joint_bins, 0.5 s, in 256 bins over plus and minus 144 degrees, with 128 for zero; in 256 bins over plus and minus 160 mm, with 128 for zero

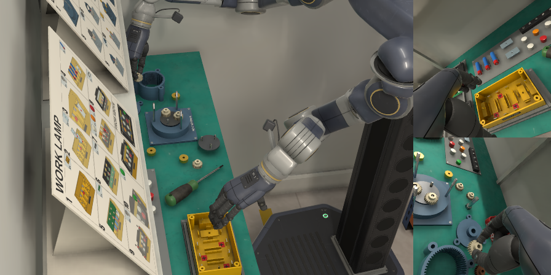R joints 63 57 -63 68 79 -77 -57, 537 -360 877, 0 0 -100, 65 76 0, 4, tips 15 34 124, 16 59 125, 7 45 65, -10 41 58, -22 42 52. L joints -49 39 77 125 -18 -100 -44, 426 247 939, 0 0 -100, -100 0 0, 96, tips 15 12 123, 21 -106 124, 4 -106 125, -13 -107 122, -28 -104 102. Torso joints 581. Base. Camera 794 1168 2146, -21 -68 -70, -96 27 3

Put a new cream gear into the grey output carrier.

124 127 125 134 131 123 123 0 128 128 128 128 128 128 128 128 128 128 128 128 128 128 128 128 128 128 128 128 128 128 255 128 128 128 128 128 128 128 128 128 128 128 128 128 128 128 128 128 128 128
